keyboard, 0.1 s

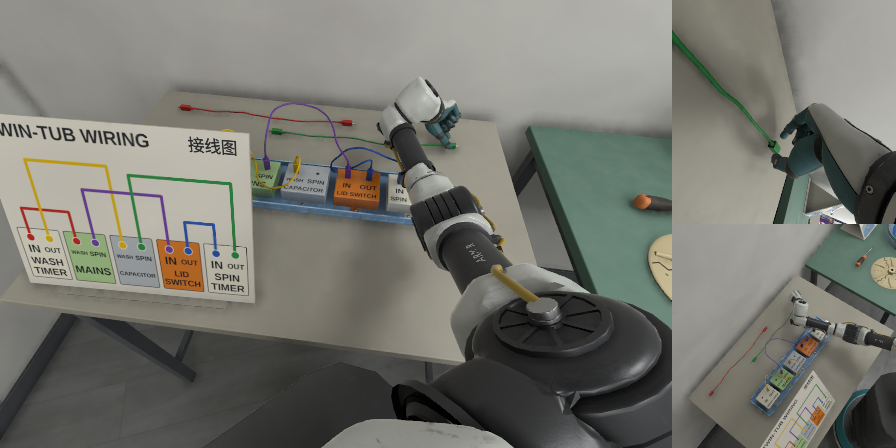R 313 532 690, 64 76 -13, 15 4 99, 16, tips 15 25 124, 15 68 126, 7 44 74, -10 40 66, -21 39 60. Base. Camera 557, 2 80 60, 100 -3 0

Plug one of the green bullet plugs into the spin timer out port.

> d1 f3
